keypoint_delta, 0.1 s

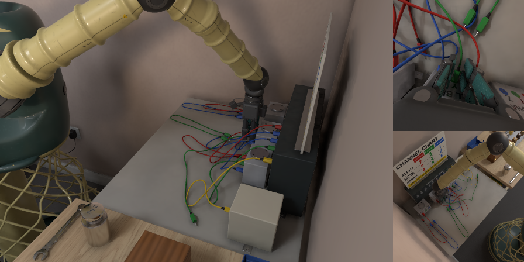R 203 661 977, 0 100 1, 38 -1 93, 20. Base. Camera 709, 0 55 83, 100 0 0

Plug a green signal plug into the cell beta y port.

R500500500498500495501500504 B500500500
